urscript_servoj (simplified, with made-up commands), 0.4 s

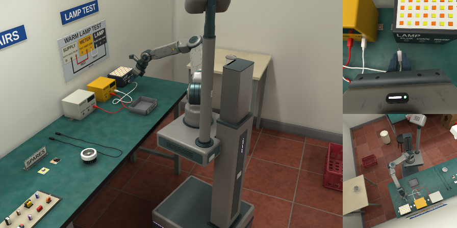R joints 59 68 65 87 119 -35 -5, 712 -169 59, 51 21 -83, 36 -93 -1, 11. Torso joints 478. Base. Camera -768 1281 1008, 53 -68 -51, -79 -61 -1
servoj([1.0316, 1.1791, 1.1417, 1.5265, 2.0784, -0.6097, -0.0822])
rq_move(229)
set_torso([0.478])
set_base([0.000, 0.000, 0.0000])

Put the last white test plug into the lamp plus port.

servoj([0.9611, 1.1573, 1.0358, 1.4855, 2.0311, -0.5470, 0.1017])
rq_move(254)
set_base([0.000, 0.000, -0.0002])
